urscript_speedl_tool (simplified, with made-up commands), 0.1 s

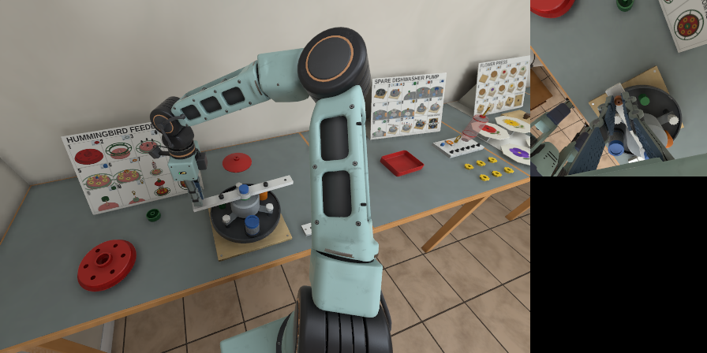R -206 544 448, 0 100 0, -8 0 100, 14. Base. Camera 728, 0 71 70, 100 0 0

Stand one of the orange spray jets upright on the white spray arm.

speedl(in_tool([0.000, 0.000, -0.021, 0.08, -0.01, 0.00]), a=5)
rq_move(209)
set_base([0.000, 0.000, 0.00])
